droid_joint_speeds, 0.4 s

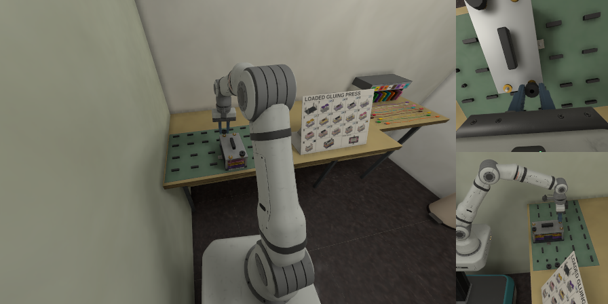R joints -9 30 86 0 64 -171, 635 98 965, 0 1 -100, -1 100 1, 26. Torso joints 423. Camera 4 142 1456, 69 -7 -72, -10 -99 0

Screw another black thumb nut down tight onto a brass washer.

[0.00, 0.02, 0.01, 0.00, -0.03, 0.00, 0.87, 0.000]
